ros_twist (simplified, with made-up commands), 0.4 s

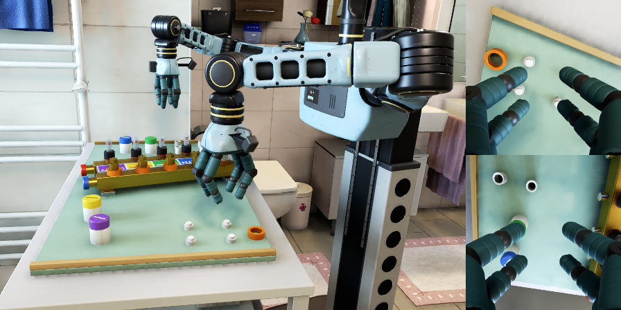R 473 -309 188, 0 0 -100, -1 100 0, 34, tips 18 -25 131, 19 25 131, -19 25 131, -19 -24 131. L 499 262 128, 1 1 -100, 99 15 1, 29, tips 19 22 131, 19 -23 131, -19 -22 131, -19 23 131. Base. Camera 760 928 432, -36 -88 -31, -93 37 4

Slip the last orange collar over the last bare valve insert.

right_twist: {linear: {x: 0.000, y: 0.000, z: 0.000}, angular: {x: 0.00, y: 0.00, z: 0.00}}
right_gripper: {position: 0.033}
right_thumb: {thumb_x: 0.000, thumb_y: 0.000, thumb_z: 0.000}
right_index: {index_x: 0.000, index_y: 0.000, index_z: 0.000}
right_middle: {middle_x: 0.000, middle_y: 0.000, middle_z: 0.000}
right_ring: {ring_x: 0.000, ring_y: 0.000, ring_z: 0.000}
left_twist: {linear: {x: -0.134, y: -0.021, z: -0.076}, angular: {x: 0.01, y: 0.00, z: 0.02}}
left_gripper: {position: 0.029}
left_thumb: {thumb_x: 0.000, thumb_y: 0.000, thumb_z: 0.000}
left_index: {index_x: 0.000, index_y: 0.000, index_z: 0.000}
left_middle: {middle_x: 0.000, middle_y: 0.000, middle_z: 0.000}
left_ring: {ring_x: 0.000, ring_y: 0.000, ring_z: 0.000}
cmd_vel: {linear: {x: 0.000, y: 0.000}, angular: {z: 0.000}}
